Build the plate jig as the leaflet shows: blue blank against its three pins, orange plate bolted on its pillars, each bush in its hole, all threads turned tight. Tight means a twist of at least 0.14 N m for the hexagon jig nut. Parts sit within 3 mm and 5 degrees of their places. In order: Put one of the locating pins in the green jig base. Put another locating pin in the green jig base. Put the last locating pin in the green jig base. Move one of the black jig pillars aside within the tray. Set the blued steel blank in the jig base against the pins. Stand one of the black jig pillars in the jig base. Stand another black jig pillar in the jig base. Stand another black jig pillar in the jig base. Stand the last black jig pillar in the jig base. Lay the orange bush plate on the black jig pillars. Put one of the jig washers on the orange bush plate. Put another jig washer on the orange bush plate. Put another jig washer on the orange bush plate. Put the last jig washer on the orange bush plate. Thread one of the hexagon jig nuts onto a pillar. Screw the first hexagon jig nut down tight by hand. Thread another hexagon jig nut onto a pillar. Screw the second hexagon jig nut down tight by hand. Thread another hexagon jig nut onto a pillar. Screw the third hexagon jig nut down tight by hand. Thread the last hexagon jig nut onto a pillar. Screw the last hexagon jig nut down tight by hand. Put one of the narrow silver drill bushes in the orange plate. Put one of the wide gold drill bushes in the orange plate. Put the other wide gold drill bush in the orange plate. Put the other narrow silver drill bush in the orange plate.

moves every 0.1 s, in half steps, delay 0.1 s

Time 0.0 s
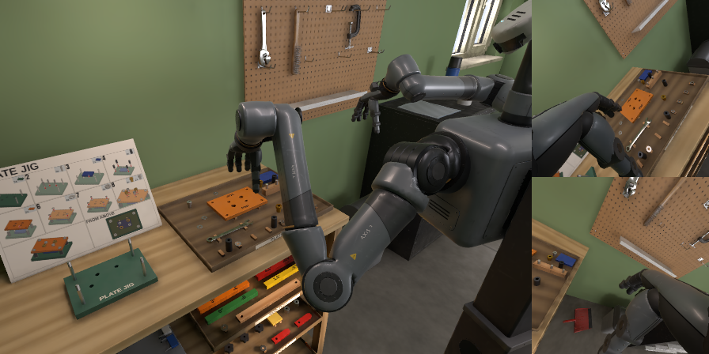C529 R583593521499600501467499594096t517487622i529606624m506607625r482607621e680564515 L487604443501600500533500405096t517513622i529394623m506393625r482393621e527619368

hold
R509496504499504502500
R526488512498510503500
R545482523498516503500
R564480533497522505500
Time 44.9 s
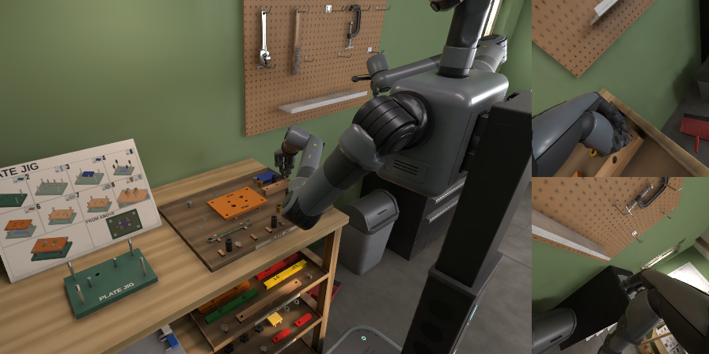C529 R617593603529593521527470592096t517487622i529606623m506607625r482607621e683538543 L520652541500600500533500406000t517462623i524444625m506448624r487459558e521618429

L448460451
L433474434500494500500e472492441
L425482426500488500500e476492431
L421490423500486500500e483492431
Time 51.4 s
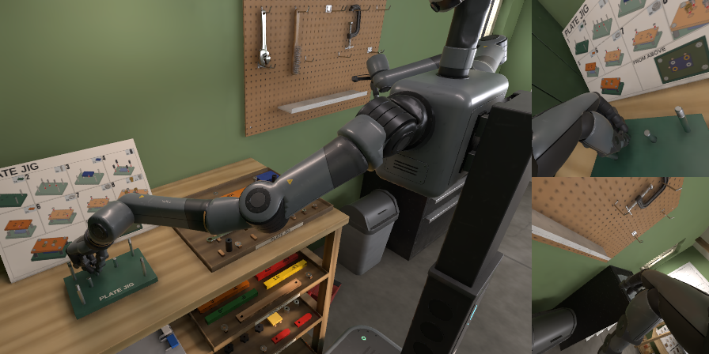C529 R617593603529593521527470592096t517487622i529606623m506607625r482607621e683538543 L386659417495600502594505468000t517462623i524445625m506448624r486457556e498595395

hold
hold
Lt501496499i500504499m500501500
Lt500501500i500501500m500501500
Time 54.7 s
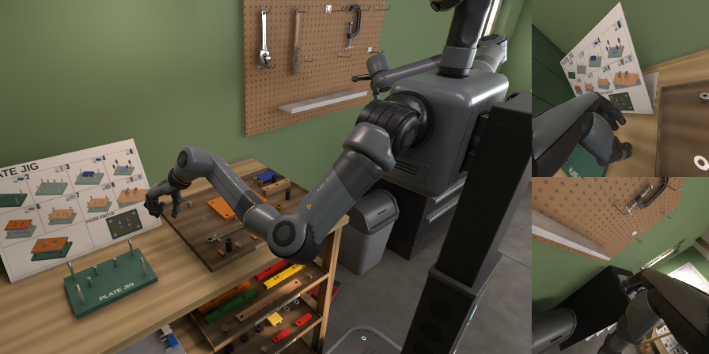C529 R617593603529593521527470592096t517487622i529606623m506607625r482607621e683538543 L427643459496600501598504482032t517477623i526429624m506429624r487460567e513609387

L573508578500492500500e509522537
L573506578501492498500e507520540
L572506577499492497500e507520548
L572506579499494497500e509520554
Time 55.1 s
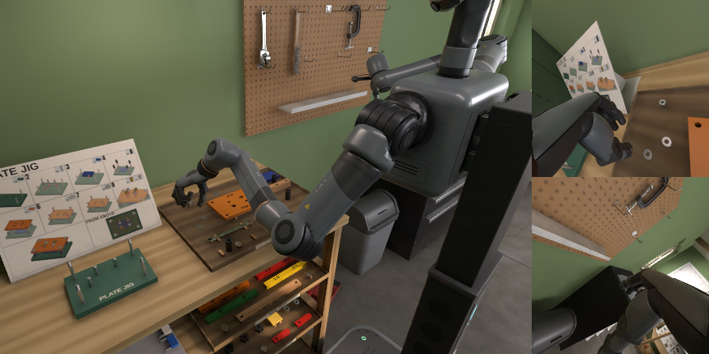C529 R617593603529593521527470592096t517487622i529606623m506607625r482607621e683538543 L443644476497600501599504488032t517477623i526429624m506429624r487460567e516614395

L572508579499494497500e512518558
L572506579500492500500e512516561
L572506579500492500500e513514564
L573506578499492497500e514512565
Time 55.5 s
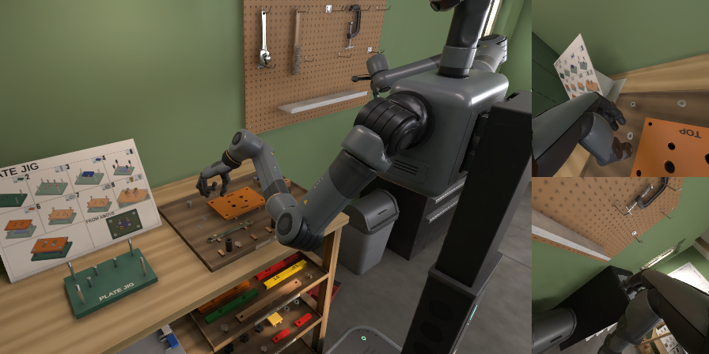C529 R617593603529593522527470592096t517487622i529606623m506607625r482607621e683538543 L459645493497600501600503494032t517477623i526429624m506429624r487460567e518618407

L575506579499492497500
L572506579500492500500
L572508579500492500500
L573506578499492497500
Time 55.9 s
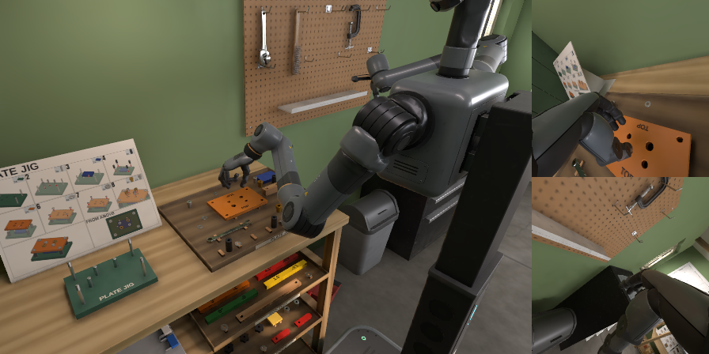C529 R617593603529593521527470592096t517487622i529606623m506607625r482607621e683538543 L474646510497600500600503500032t517477623i526429624m506429624r487460567e522620422

L575506579499494497500
L574506580499494497500e523488573
L572506579500492500500e525482574
L572506577500492500500e530480573
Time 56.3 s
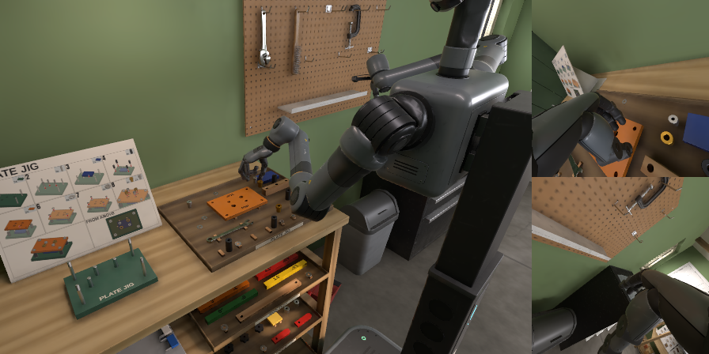C529 R617593603529593521527470592096t517487622i529606623m506607625r482607621e683538543 L490648527499600500600501505032t517477623i526429624m506429624r487460567e528619438

L564506569501492498500
L557506559501492498500
L545506547501494498500e517474547
L536508536501494498500e504474537
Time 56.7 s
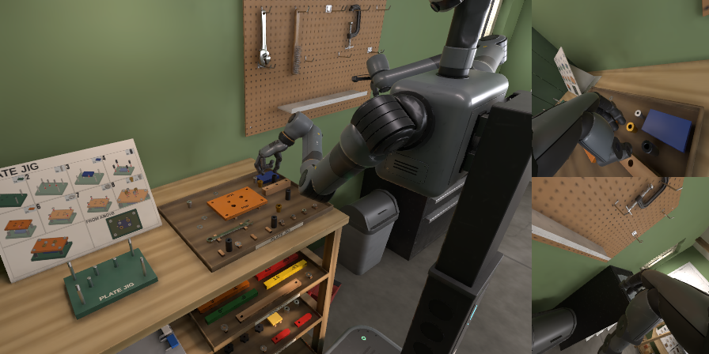C529 R617593603529593521527470592096t517487622i529606623m506607625r482607621e683538543 L504649541499600500599501511032t517477623i526429624m506429624r487460567e534614452

L524510526501492498500e500478529
L517510518499492497500e502484523
L508510510e497490512
L504510505e493496503
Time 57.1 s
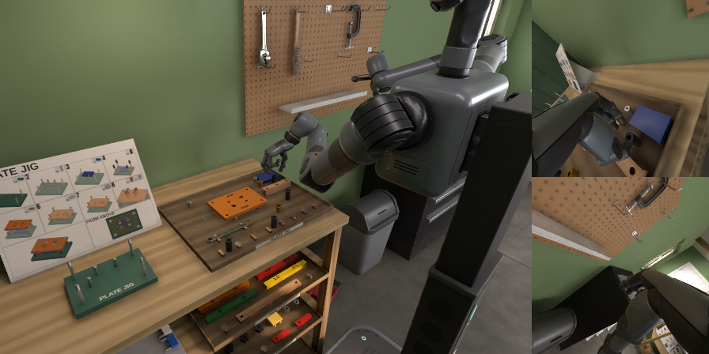C529 R617593603529593521527470592096t517487622i529606623m506607625r482607621e683538543 L509651546500600499599500517032t517477623i526429624m506429624r487460567e535609459

L500506500e491496499
L499504497e489496498
Le489496498
L500500500
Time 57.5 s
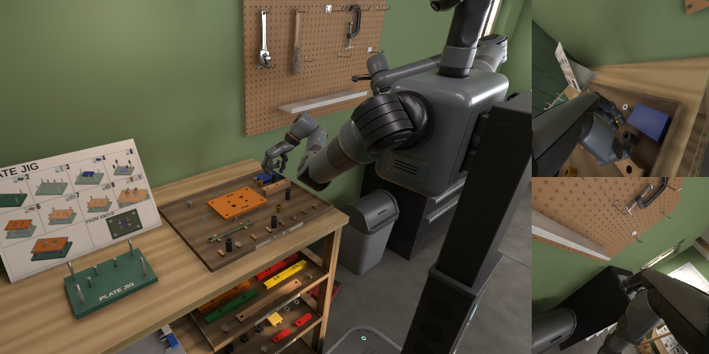C529 R617592603529593521527470592096t517487622i529606623m506607625r482607621e683538543 L509653546500600499599500517032t517477623i526429624m506429624r487460567e534608459

hold
hold
hold
hold
L496508502502500501500
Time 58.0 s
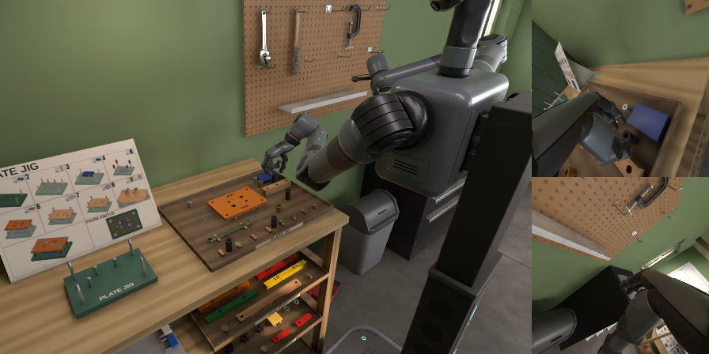C529 R617593603529593521527470592096t517487622i529606623m506607625r482607621e683538543 L509653546500600500599500517032t517477623i526429624m506429624r487460567e533608459

L495516504
L496520502
L499522502
L500518500501500503500
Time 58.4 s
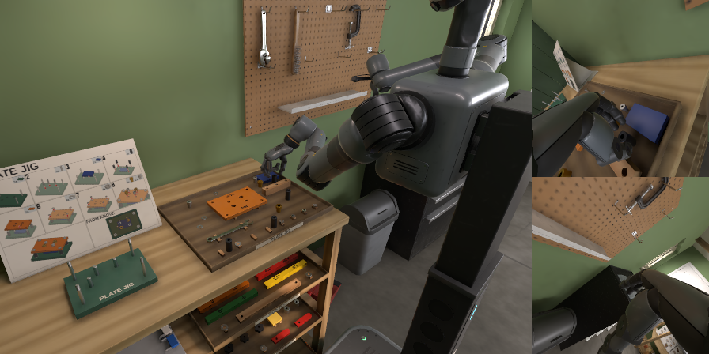C529 R617593603529593521527470592096t517487622i529606623m506607625r482607621e683538543 L508656547500600500599500517032t517477623i526429624m506429624r487460567e533608460

L500512500
L500506500
hold
hold
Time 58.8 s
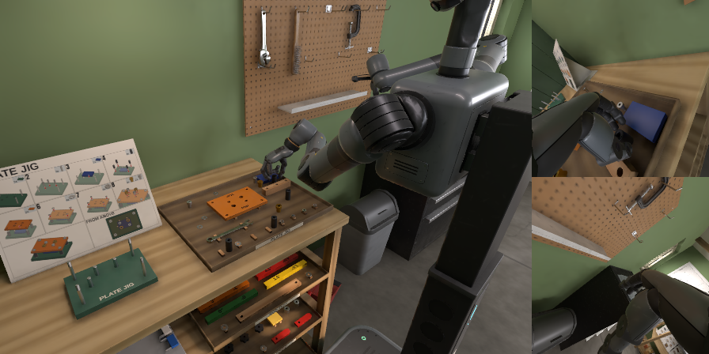C529 R617593603529593521527470592096t517487622i529606623m506607625r482607621e683538543 L508658547499600500599501516032t517477623i526429624m506429624r487460567e534608460

Lt500496500i500504500m500504500
hold
Lt500496500i500504500m500504500
Lt500497500i500504500m500504500
Lt500497500i500504500m500504500
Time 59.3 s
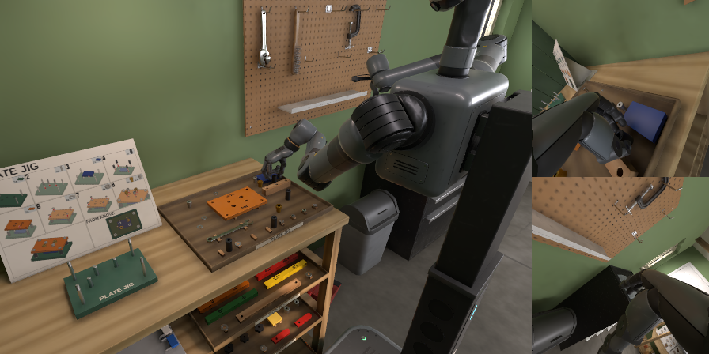C529 R617593603529593521527470592096t517487622i529606623m506607625r482607621e683538543 L508658547499600500599501517024t517473623i525433624m506433624r487460567e534608460

Lt500497500i500504500m500505500
Lt500497500i500505500m500505500
Lt500497500i500505500m500505500
Lt500501500i500505500m500499500
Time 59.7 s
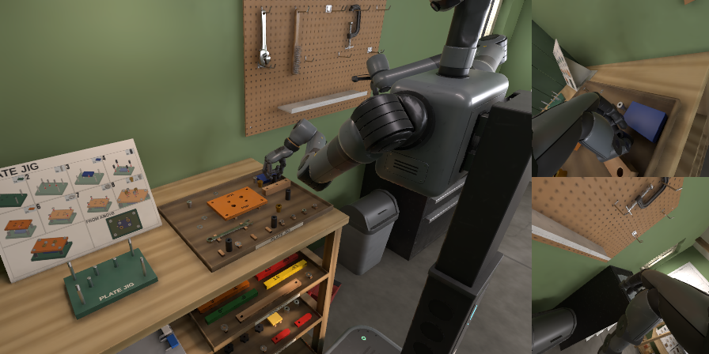C529 R617593603529593521527470592096t517487622i529606623m506607625r482607621e683538543 L508658547499600500599501517015t517470623i525439625m506438625r487460567e534608460

Li500505500m500499500
Li500505500
Li499505500
Lt500497499i500501499m500502499
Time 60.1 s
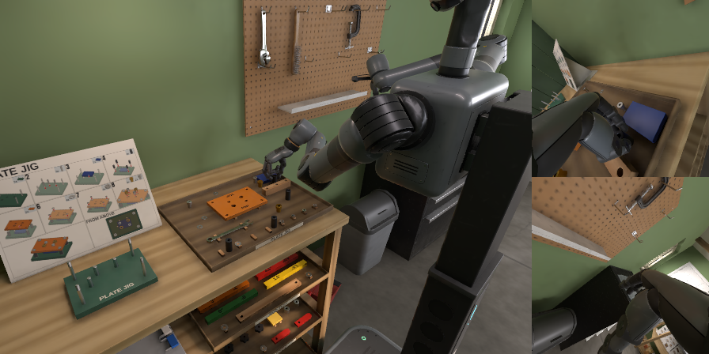C529 R617593603529593521527470592096t517487622i529606623m506607625r482607621e683538543 L508658547499600500599501517014t517472623i524444625m506438625r487460567e534608460

Lt501493499i500502499m500504499r500500498
Li500501499m500503499r500500497
Lt500495499m500503499r500500497
Lt500495499i500503499m500504499r500500497
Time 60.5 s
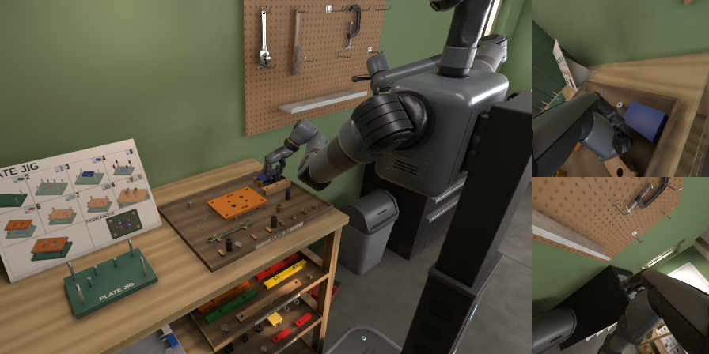C529 R617593603529593521527470592096t517487622i529606623m506607625r482607621e683538543 L508658547499600500599501517011t517469623i524445624m506439625r487460564e534608460

Lt500493498m500505498r500500497
Li500503499r500500497
L501496498t500491498i500503499m500506498r500500497
L501490498
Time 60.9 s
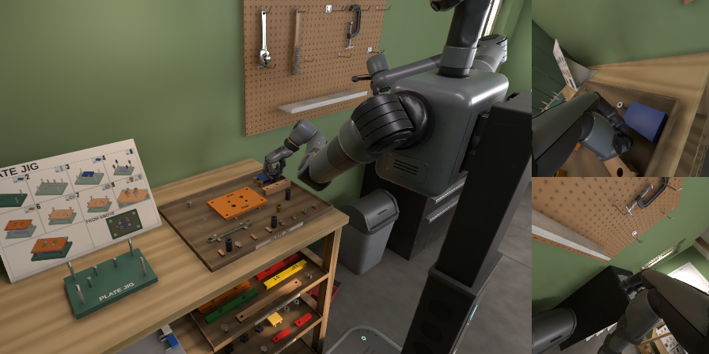C529 R617593603529593521527470592096t517487622i529606623m506607625r482607621e683538543 L508658547499600500599501517009t517468623i524446624m506439625r487460560e534608460

L498482499i500503499r500499498e488496499
L500472500t500491498i500503499m500508497r500499498
L497464501
L494458498t500489497i500504499m500509496r500499499
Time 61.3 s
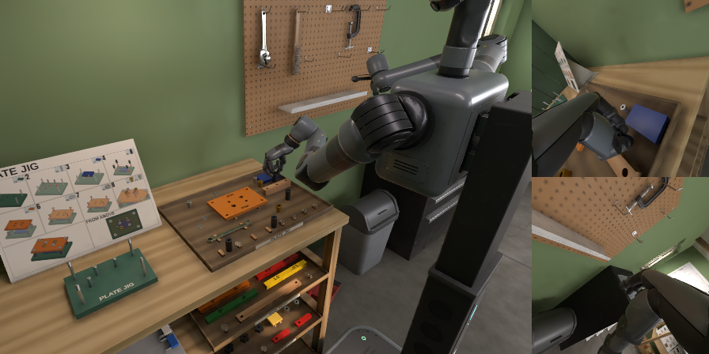C529 R617593603529593521527470592096t517487622i529606623m506607625r482607621e683538543 L508654547499600501599501516009t517468623i524447624m506439625r487459558e532608459

L482460495500508500500t501488496r500499499
L468464493500522500500r500499499
L455472492498530499500
L449480490498534499500m500509496
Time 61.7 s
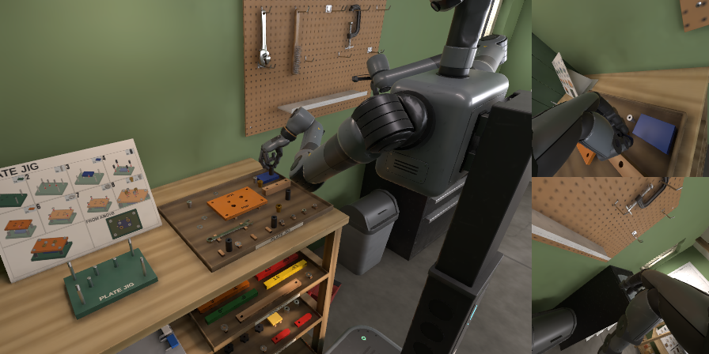C529 R618593603529593521527470592096t517487622i529606623m506607625r482607621e683538543 L503646546499600500600501506008t517468623i524448624m506439625r486458557e528607457

L446488488501534498500
L445494489501534498500
L446500491500534500500
L445502489502534501500e458494458
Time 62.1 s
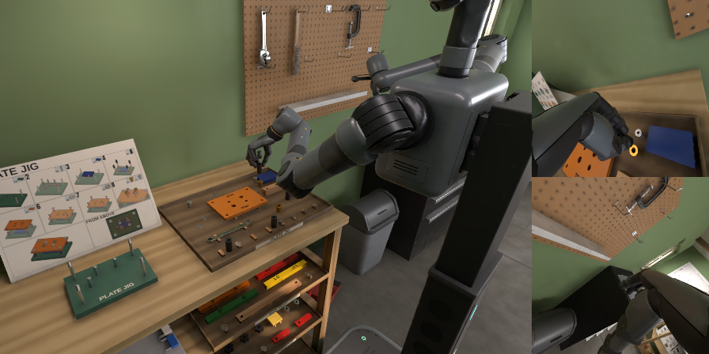C529 R617593603529593521527470592096t517487622i529606623m506607625r482607621e683538543 L492644544500600500598500481008t517468623i524448624m506439625r486457556e519608449

L447508489500534500500e461494457
L450516488500534500500e468494462
L458526491501534498500
L473530494501534498500
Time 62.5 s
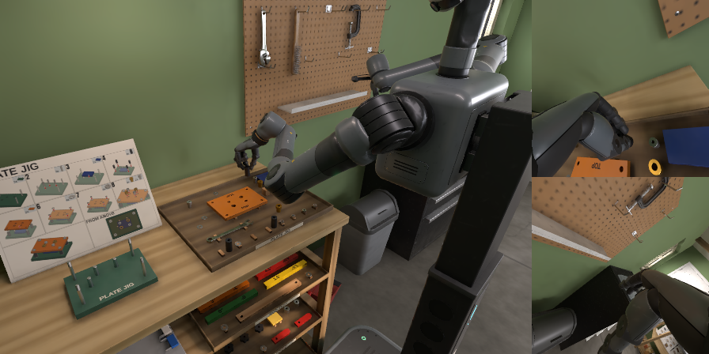C529 R617593603529593521527470592096t517487622i529606623m506607625r482607621e683538543 L480647542499600499590500456008t517468623i524448624m506439625r486457556e511606441

L487530498500534500500
L496528499500534500500
L498524499501526498500
L501518498
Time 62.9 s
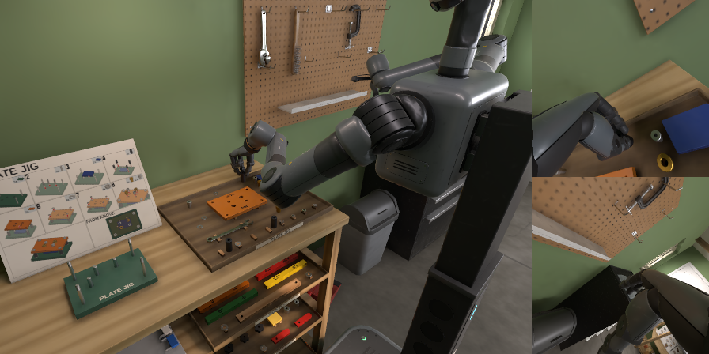C529 R617593603529593521527470592096t517487622i529606623m506607625r482607621e683538543 L478653541500600499576499435008t517468623i524448624m506439625r486457556e508606436

L500512500502502501500
L500508500t500488496i500502499m500510495
L500504500
hold
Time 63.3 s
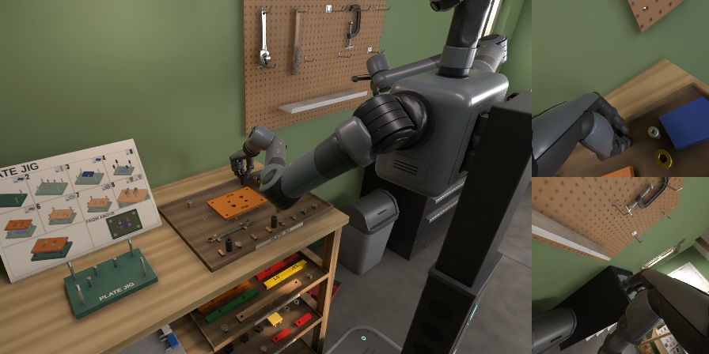C529 R617593603529593521527470592096t517487622i529606623m506607625r482607621e683538543 L478656541500600500575500433008t517468623i524448624m506439625r486457556e508607434

hold
L501500498
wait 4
L500500500
L500504500
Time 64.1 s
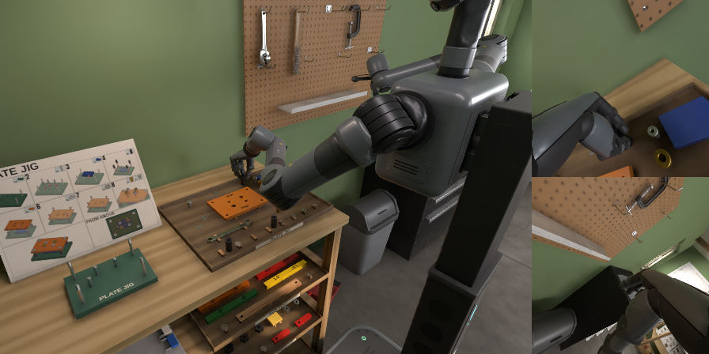C529 R617593603529593521527470592096t517487622i529606623m506607625r482607621e683538543 L478656541500600500575500433008t517468623i524448624m506439625r486457556e509607434

L500506500
hold
L501504498
L501506498
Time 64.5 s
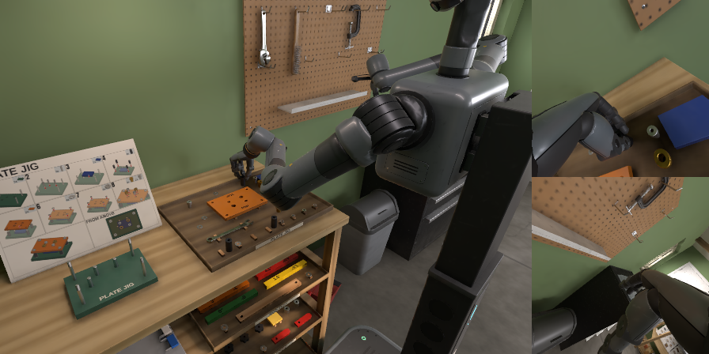C529 R617593603529593521527470592096t517487622i529606623m506607625r482607621e683538543 L478657541500600500575500433008t517468623i524448624m506439625r486457556e509607434

L500508500t499488497i500501500
L500510500
L500510500
L500500500
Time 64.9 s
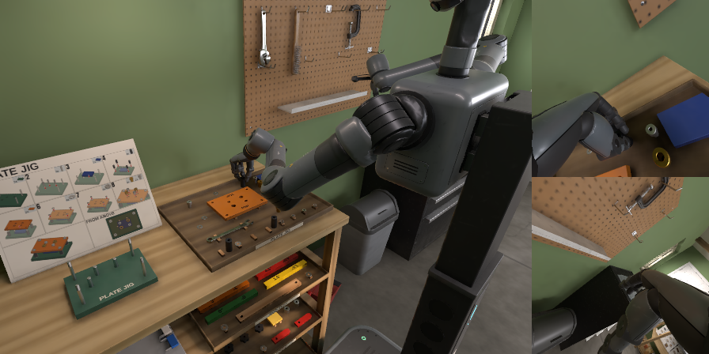C529 R617593603529593521527470592096t517487622i529606623m506607625r482607621e683538543 L478659541500600500575500433008t516468623i524448624m506439625r486457556e509607434

hold
hold
hold
hold
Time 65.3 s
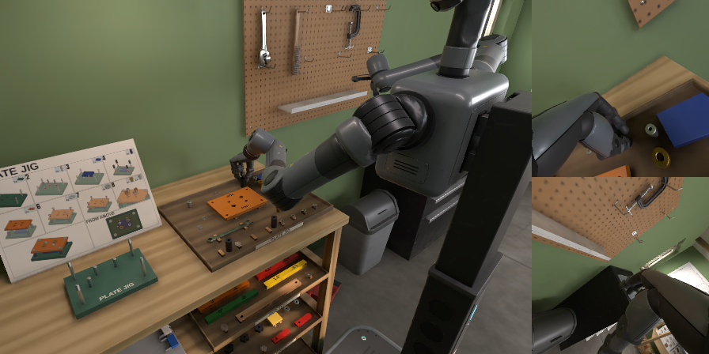C529 R617593603529593521527470592096t517487622i529606623m506607625r482607621e683538543 L478659541500600500575500433008t516468623i524448624m506439624r486457556e509607434

hold
hold
Lt500494499m500505498
Lt500501500i500499500m500500501
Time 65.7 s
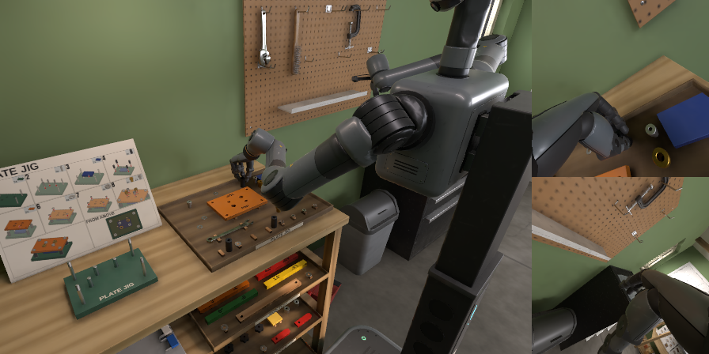C529 R617593603529593521527470592096t517487622i529606623m506607625r482607621e683538543 L478659541500600500575500433008t516468623i524448624m506439624r486457556e509607434

Lm500499500
Lt500501500i500498500m500498500
Lt500502500i500497500m500498499
Lt500503499i500496500m500497499
Lt500509500i501487501m500492500r500501504
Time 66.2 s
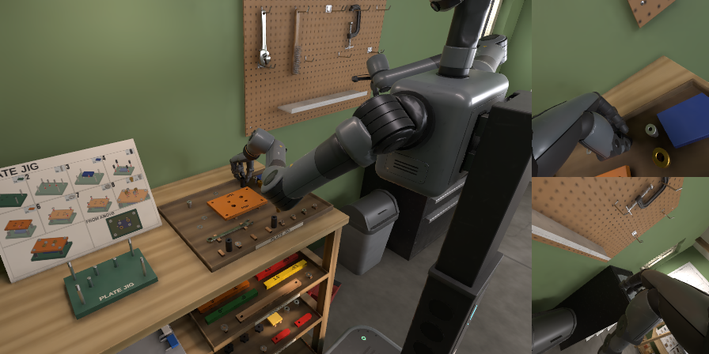C529 R617593603529593521527470592096t517487622i529606623m506607625r482607621e683538543 L478659541500600500575500433013t516470624i524446624m506437625r486457556e509607434

Li501486500r500501505
Lt501504500i501488500r500501505
Lr500501505
Lr500501505
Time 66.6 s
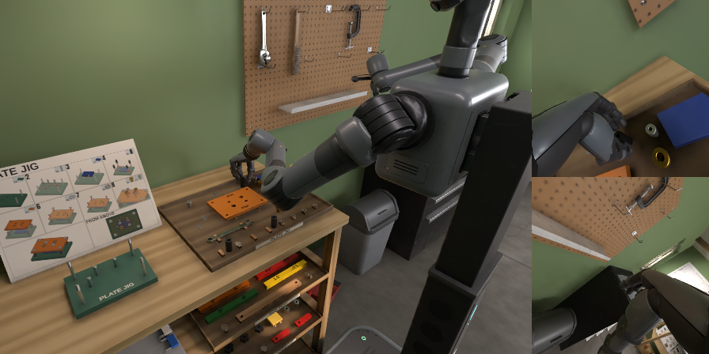C529 R617593603529593521527470592096t517487622i529606623m506607625r482607621e683538543 L478659541500600500575500433032t516478624i525432624m506429625r487459561e509607434

hold
hold
L501498498r500500501
L501488498
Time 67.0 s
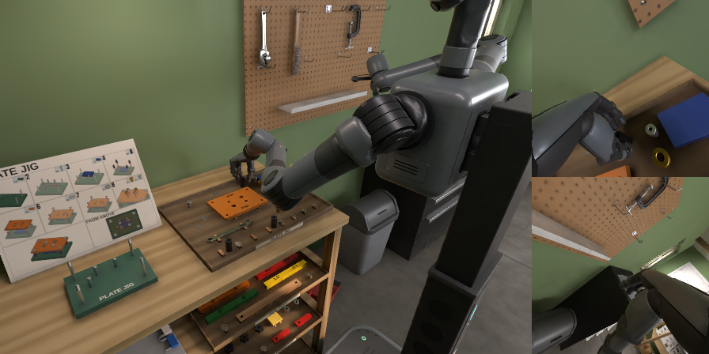C529 R617593603529593521527470592096t517487622i529606623m506607625r482607621e683538543 L478659541500600500575500433033t517478623i526429624m506429625r487460566e509607434

L500476500
L500466500
L500462500
L498468499
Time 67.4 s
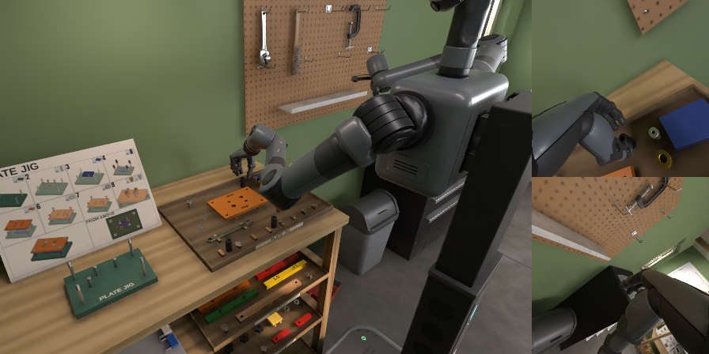C529 R617593603529593521527470592096t517487622i529606623m506607625r482607621e683538543 L478653541500600500575500433033t517478623i526429624m506429625r487460567e508607434

L500478500
hold
hold
L500500500
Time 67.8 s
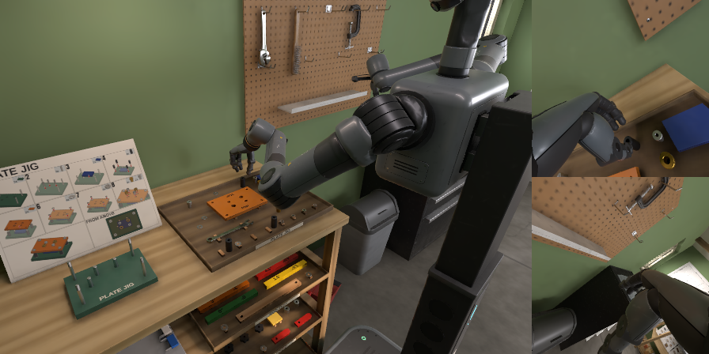C529 R617593603529593521527470592096t517487622i529606623m506607625r482607621e683538543 L478650541500600500575500433033t517478623i526429624m506429625r487460567e507606434

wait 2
Lt500504501i501495502m500504498
Lt499514502i501484503m500517487
Lt500525501i503475501m500525470
Lt500527498i502476498m500521462
Lt501521496i502482496m500509470
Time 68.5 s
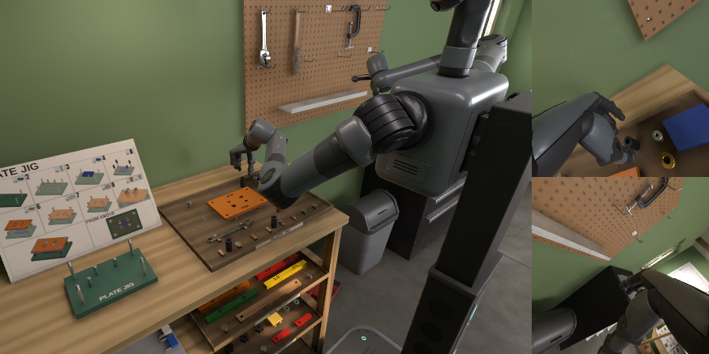C529 R617593603529593521527470592096t517487622i529606623m506607625r482607621e683538543 L478650541500600500575500433046t516492625i527412627m506447609r487460567e507606434

Lm500502482
Lt500505499m500500492
Li500499500m500500496
hold
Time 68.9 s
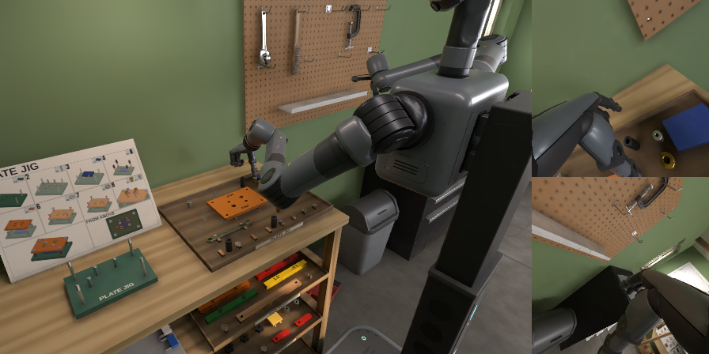C529 R617593603529593521527470592096t517487622i529606623m506607625r482607621e683538543 L478650541500600500575500433071t517512622i529395623m506456577r487460567e507606434

L505500503t500488502i499511502
L517498511t500489502i499512502
L529498522t500490501i499511501
L542498531t500491500i499509500
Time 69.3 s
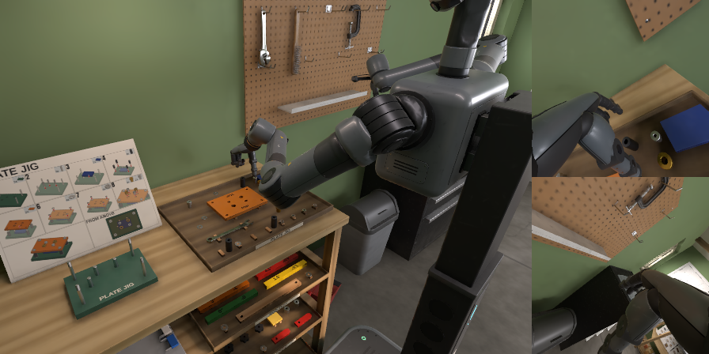C529 R617593603529593521527470592096t517487622i529606623m506607625r482607621e683538543 L479650542500600500575500433058t517504624i528404625m506456575r487460567e508606435

L555500539500502500500t500497500i500502500m500500499
L565502543i500498500
L565506543500502500500t500497500i500502500
L555514539501504498500i500502500e520496535
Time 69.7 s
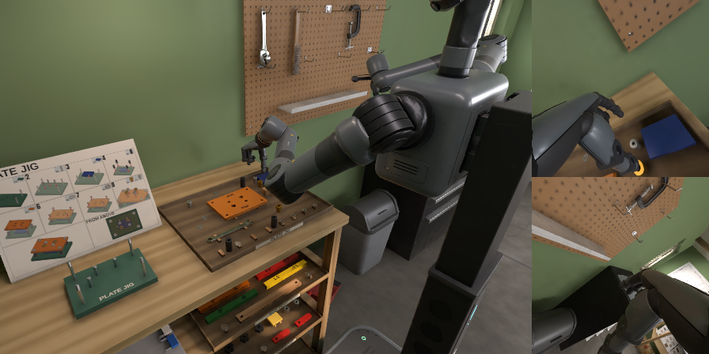C529 R617593603529593521527470592096t517487622i529606623m506607625r482607621e683538543 L491650550500600500574500433049t517498624i528409626m506456575r487460567e512607442

L540524529
L523530516500504500500t499501500i500498500
L513532506500504500500t500497500i500503500r500500499
L503526502t500500499i500499500m500500501r500500501
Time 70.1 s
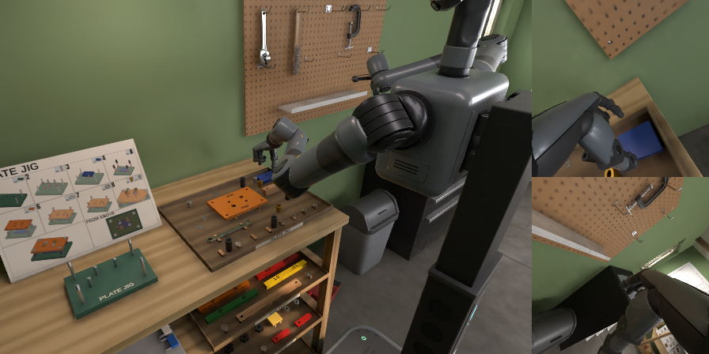C529 R617593603529593521527470592096t517487622i529606623m506607625r482607621e683538543 L500654556500600500572500431045t517495624i527410626m506456574r487460567e517607448

L502520501500502500500t500499500i500502500r500500501
L501514498t500499500m500501500r500501500
L501508498t500493501i499507500m500500497r500500497
L498504499t500501500i500501499m500500499r500500499
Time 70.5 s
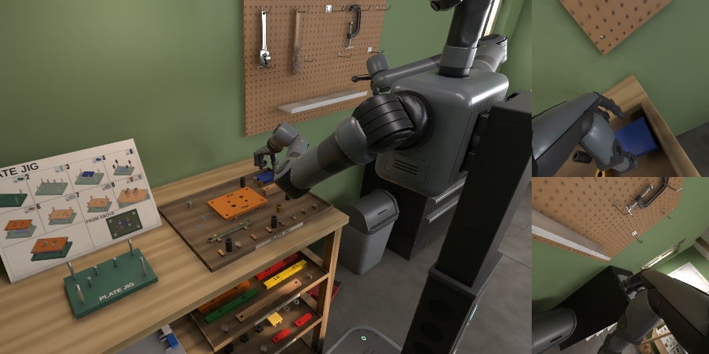C529 R617593603529593521527470592096t517487622i529606623m506607625r482607621e683538543 L501659557500600500571500430043t517494624i527412626m506456575r487460567e518607448

L500502500t500498500i500501500
Lt500504500i500497500m500500502r500500502
L500500500r500500501
hold
hold
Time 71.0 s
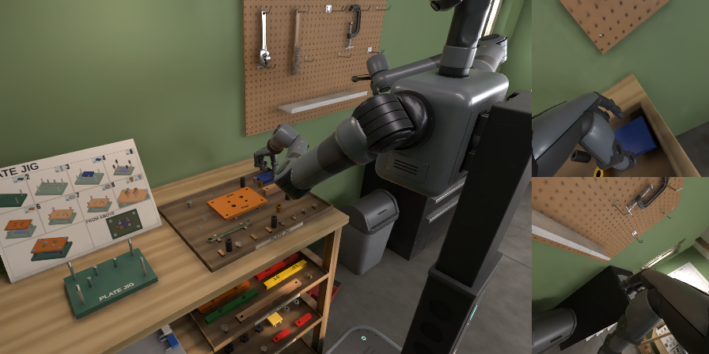C529 R617593603529593521527470592096t517487622i529606623m506607625r482607621e683538543 L500660557500600500571500430043t517494624i527413625m506456575r487460567e518607448

hold
L500506500
L499514497
L499518497
L499518497
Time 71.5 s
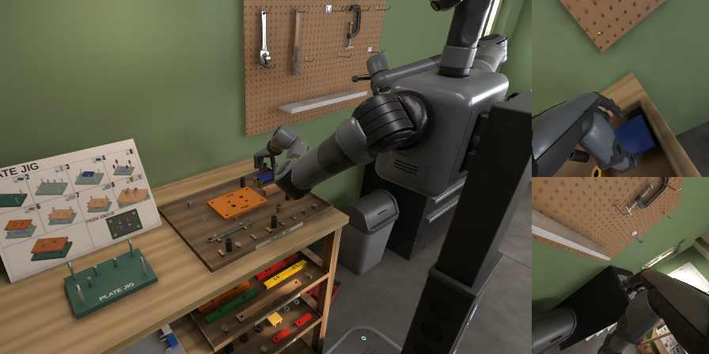C529 R617593603529593521527470592096t517487622i529606623m506607625r482607621e683538543 L500661556500600500571500430044t517495624i527413625m506456575r487460567e518608448

L501514498
L501510498498500499500
L500504500
hold
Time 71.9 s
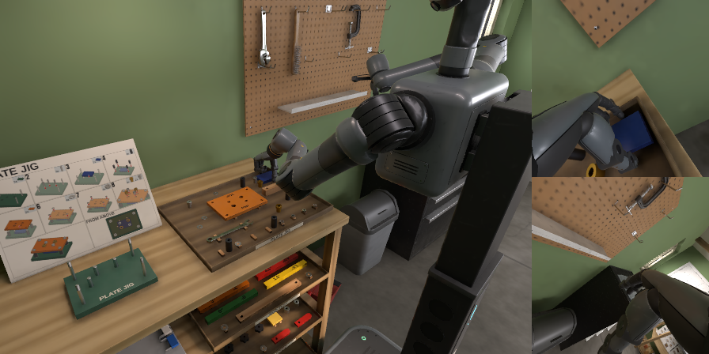C529 R617593603529593521527470592096t517487622i529606623m506607625r482607621e683538543 L500664556501600499571499430044t517495624i527413625m506456575r487460567e519608448

L500500500
Li500501500
Lt500498500i500503500
hold
Li500503500
Lt500498500i500503500
Li500504500
Li500504500
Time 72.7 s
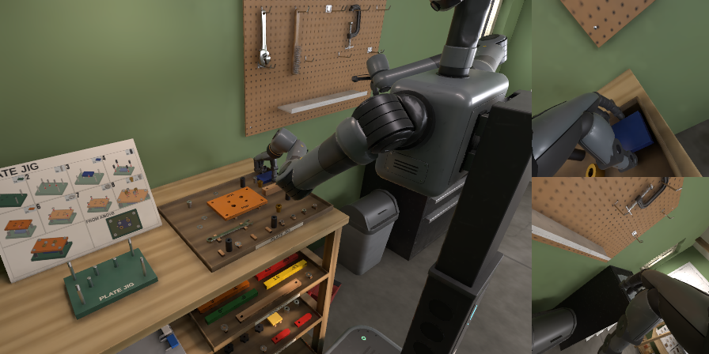C529 R617593603529593521527470592096t517487622i529606623m506607625r482607621e683538543 L500664556501600499571499430039t517492624i527417625m506456575r487460567e519608448

Lt500499500i500504500
Lt500498500i500505500
Li500505500
Li500501500
Lt500494499i499509498m500500499r500500499
Lt501483498i499519496m500500497r500500497
Lt501475496i498526493
Lm500500497r500500497
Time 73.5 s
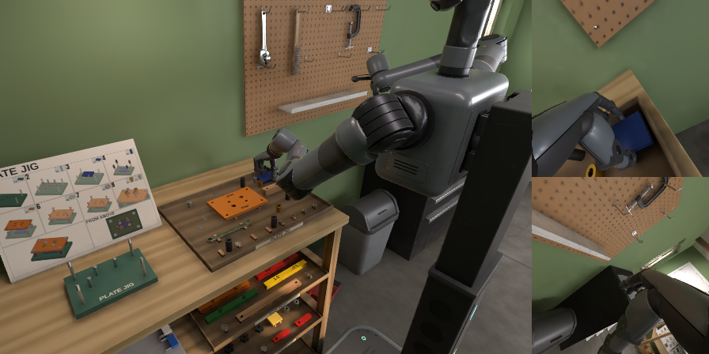C529 R617593603529593521527470592096t517487622i529606623m506607625r482607621e683538543 L500664556501600499571499430034t517490624i526423625m506456574r487460565e519608448

Lt503473496i498527493m500500497r500500497
Lm500500497r500500497
Lm500500497r500500497
hold
